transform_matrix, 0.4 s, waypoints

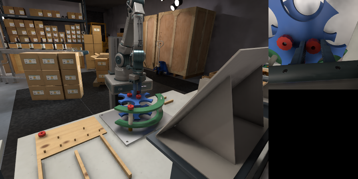R 378 -16 150, 0 0 -100, -45 90 0, 31. Base. Camera 1098 -338 470, -86 36 -36, 38 93 2
matrix: -0.895 -0.445 0.002 0.378 -0.445 0.895 -0.001 -0.016 -0.002 -0.002 -1.000 0.150; gripper: 0.031
base: 0.000 0.000 0.000

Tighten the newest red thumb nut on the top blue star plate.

matrix: -0.878 -0.478 0.003 0.378 -0.478 0.878 -0.001 -0.015 -0.002 -0.002 -1.000 0.150; gripper: 0.046
